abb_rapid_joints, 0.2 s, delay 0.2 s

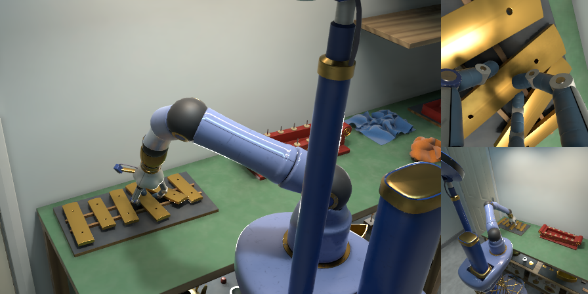R joints -51 63 -42 92 67 27 37, 614 195 34, 36 0 -93, 45 -88 17, 29, tips 0 -32 145, 4 3 135, -23 20 145. Torso joints 588. Base. Camera -627 735 1042, 71 -47 -52, -53 -85 4
MoveAbsJ [-51.3,63.3,-41.9,92.4,66.8,27.2,36.7], vmax, fine, tool0;
g_MoveTo 28.8;
Set_thumb [0.0,-31.5,145.2];
Set_index [4.1,3.0,134.9];
Set_middle [-23.3,19.9,145.3];
Set_torso [588.2];
Set_base [0.0,0.0,0.0];

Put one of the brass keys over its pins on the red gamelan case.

MoveAbsJ [-51.1,63.2,-42.0,92.4,66.6,27.3,36.6], vmax, fine, tool0;
g_MoveTo 16.4;
Set_thumb [0.0,-7.5,136.3];
Set_index [16.3,10.5,144.9];
Set_middle [-2.5,-11.3,127.7];
Set_base [0.0,-0.2,0.0];
